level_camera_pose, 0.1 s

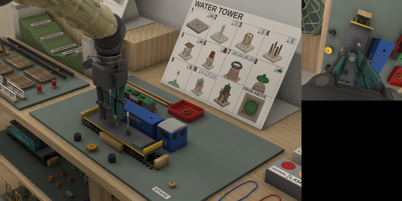R -110 650 1179, -1 100 0, 75 1 67, 22. Camera 734, 0 46 89, 100 1 0
R473662545499600500575501567022

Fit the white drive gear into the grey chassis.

R473664545499600500575501567017
